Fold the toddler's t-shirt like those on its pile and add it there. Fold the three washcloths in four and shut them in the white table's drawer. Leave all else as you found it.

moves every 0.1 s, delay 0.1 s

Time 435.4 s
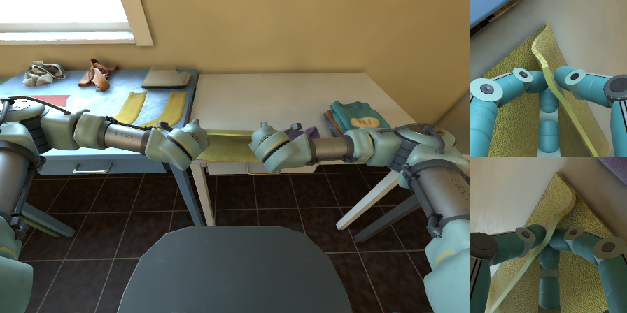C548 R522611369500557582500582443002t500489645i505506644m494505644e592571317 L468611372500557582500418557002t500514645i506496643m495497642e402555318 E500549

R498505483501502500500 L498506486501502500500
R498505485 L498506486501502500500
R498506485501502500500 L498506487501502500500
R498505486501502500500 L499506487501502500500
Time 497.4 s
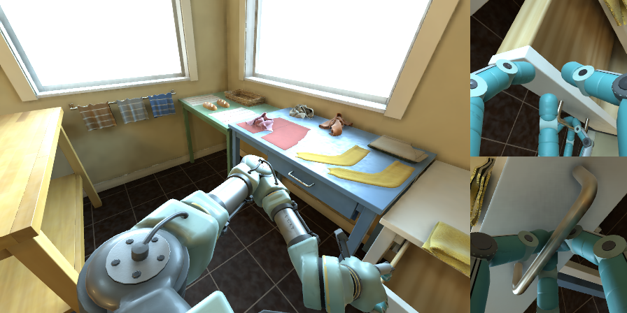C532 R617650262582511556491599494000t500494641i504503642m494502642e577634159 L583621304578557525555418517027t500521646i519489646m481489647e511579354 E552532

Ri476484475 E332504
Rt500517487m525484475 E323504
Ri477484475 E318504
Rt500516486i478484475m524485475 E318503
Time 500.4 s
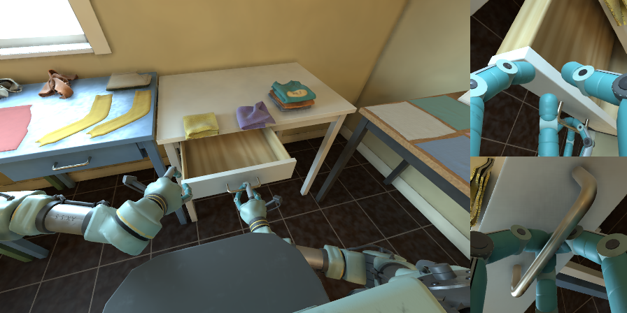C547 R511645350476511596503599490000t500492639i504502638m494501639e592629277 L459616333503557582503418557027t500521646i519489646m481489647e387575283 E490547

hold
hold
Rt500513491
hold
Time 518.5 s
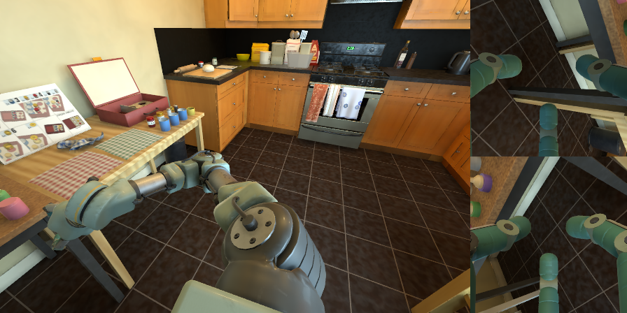C535 R384607328424561523558579482036t500474646i522513647m478513647e476586363 L371615251422558524445418517053t500535647i530483646m470483647e388577174 E431535

E660532
E662533
L500498499501500500500 E655531
E639528
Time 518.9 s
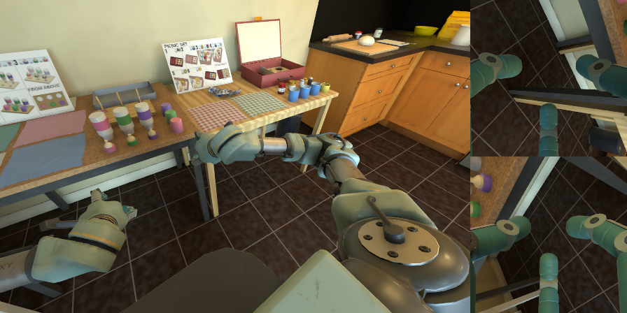C542 R470605375454561565535579450036t500474646i522513647m478513647e565584346 L413613323453558567467418547053t500535647i530483646m470483647e378575251 E469543

E615523
L500499498 E585517
E551510
hold
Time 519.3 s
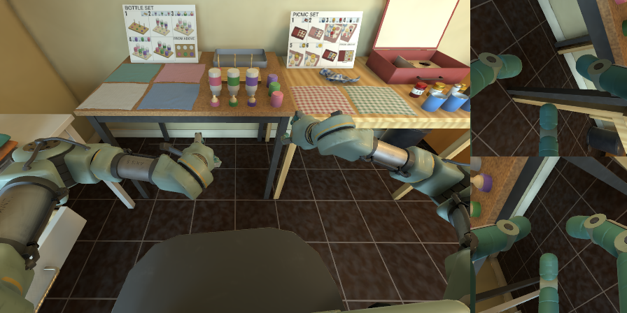C548 R548600374493561579505579439036t500474646i522513647m478513647e616579301 L472609357493557582495418557053t500535647i530483646m470483647e407571313 E497548

hold
hold
hold
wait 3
B500500503
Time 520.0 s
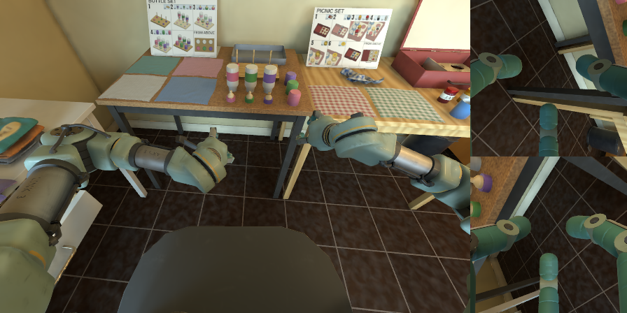C550 R560605365499561579501579439036t500474646i522513647m478513647e622584288 L483614355500557582499418557053t500535647i530483646m470483647e414576315 E500549

B501500510
B503500518
B504499525
B504499532
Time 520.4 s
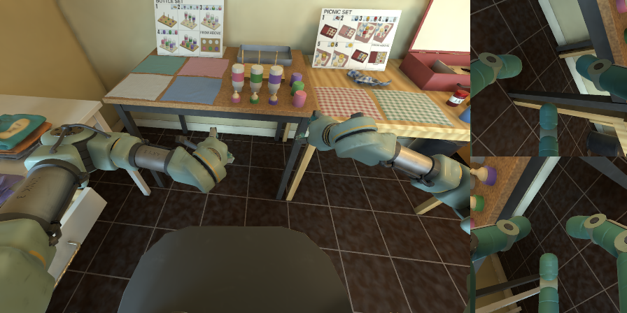C549 R559605366499561579501579439036t500474646i522513647m478513647e621584288 L482614355499557582499418557053t500535647i530483646m470483647e414576316 E500549

B505499539
B506500546
B507499552
B507499558
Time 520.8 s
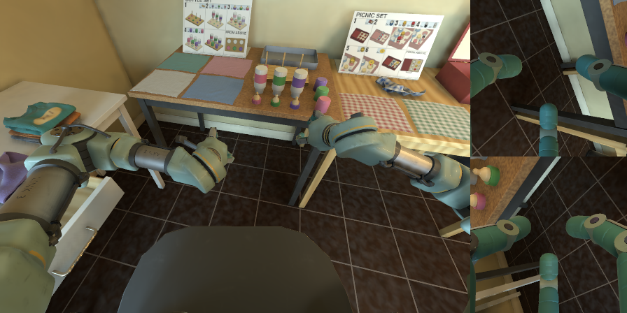C549 R557604368499561579501579439036t500474646i522513647m478513647e620583288 L480612357499557582499418557053t500535647i530483646m470483647e413574318 E500549

B508499563
B509499568
B510499572
B510499576
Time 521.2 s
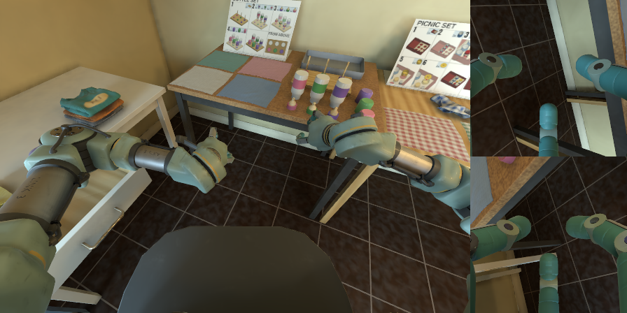C549 R558601368498561579502579439036t500474646i522513647m478513647e622581288 L481610356498557582498418557053t500535647i530483646m470483647e415572317 E500549

B510499580
B511499583
R499498498500500500500 B511499584
B511499585
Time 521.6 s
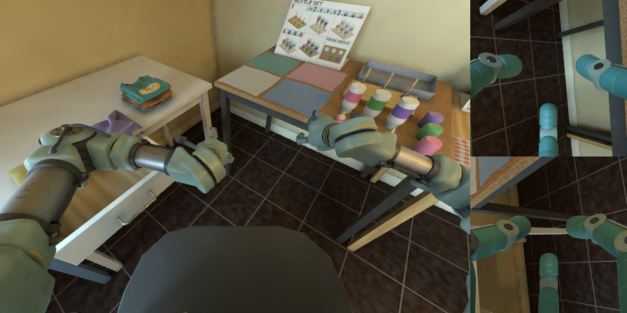C549 R559603371497561579502579439036t500474646i522513647m478513647e624582290 L482612358497557582498418557053t500535647i530483646m470483647e417574319 E500549

B511499587
B512499587
B512499586
B511500585
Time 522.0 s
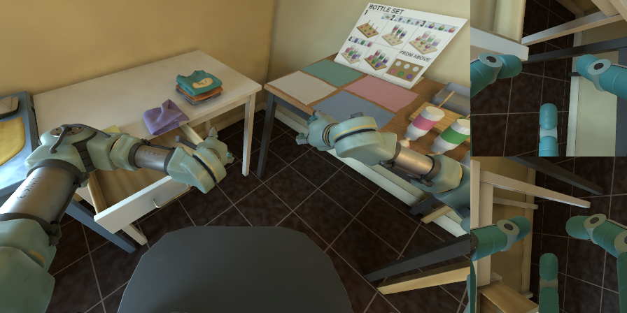C549 R556602368497561579502579439036t500474646i522513647m478513647e621581287 L479611355498557582498418557053t500535647i530483646m470483647e414573316 E500549

B511500583
B511499581
B510499578
B509499574
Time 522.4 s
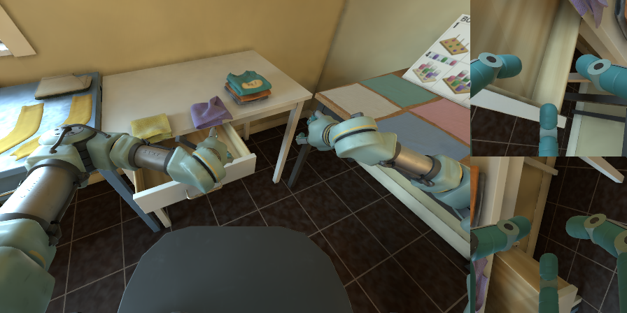C549 R557604369498561579502579439036t500474646i522513647m478513647e622583288 L480612357498557582498418557053t500535647i530483646m470483647e415574319 E500549

B509499569
B509499565
B508499560
B507499554
